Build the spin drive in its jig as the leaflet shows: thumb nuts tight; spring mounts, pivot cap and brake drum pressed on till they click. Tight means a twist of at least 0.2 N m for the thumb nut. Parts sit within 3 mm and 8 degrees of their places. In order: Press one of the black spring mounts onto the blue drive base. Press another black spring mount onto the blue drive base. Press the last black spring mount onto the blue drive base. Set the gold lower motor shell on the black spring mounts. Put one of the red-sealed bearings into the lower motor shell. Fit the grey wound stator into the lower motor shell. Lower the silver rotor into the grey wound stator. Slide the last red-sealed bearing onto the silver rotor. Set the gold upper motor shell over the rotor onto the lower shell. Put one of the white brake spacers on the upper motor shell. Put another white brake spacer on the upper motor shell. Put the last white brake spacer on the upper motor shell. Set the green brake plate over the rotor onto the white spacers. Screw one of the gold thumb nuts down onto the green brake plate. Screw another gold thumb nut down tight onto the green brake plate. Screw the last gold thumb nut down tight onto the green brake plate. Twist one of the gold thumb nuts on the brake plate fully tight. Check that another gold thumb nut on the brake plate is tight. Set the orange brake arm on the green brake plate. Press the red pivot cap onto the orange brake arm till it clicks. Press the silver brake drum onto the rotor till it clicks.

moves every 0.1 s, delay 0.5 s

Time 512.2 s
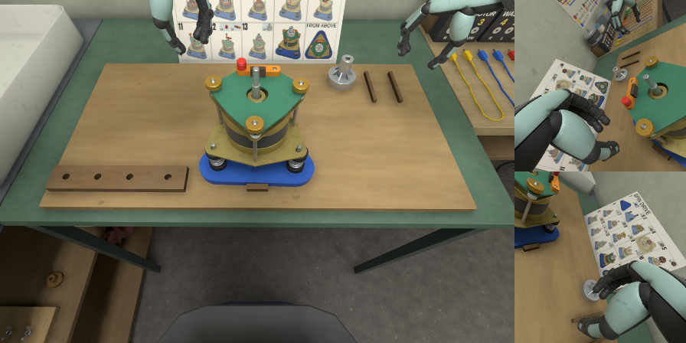C560 R567565343501600499435501576037t513515604i520564605m506564605e619514264 L476551332504600502430504429022t513478604i520444605m505444605e394512277 E500546

R486515527501510499500 L452500493499505501500
R490511520502508500500 L458500493499504502500
R494507512502505500500 L465501494499504502500
R498503505 L475502496499503501500
L485503497
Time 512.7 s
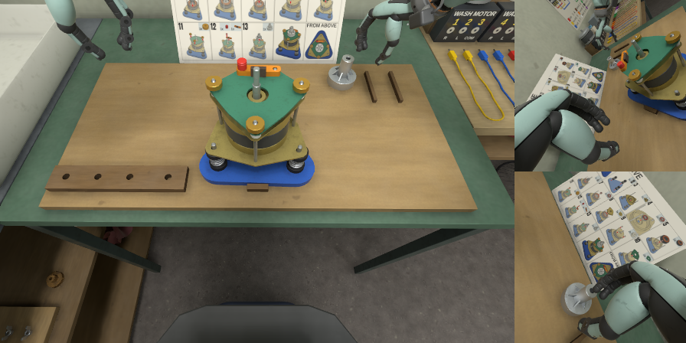C561 R557578364500600498456501590037t513514604i520564605m506564605e605516282 L449551328502600501423502437022t513478604i520444605m505444605e380517261 E500546

L493502498500501501500
hold
hold
hold
hold
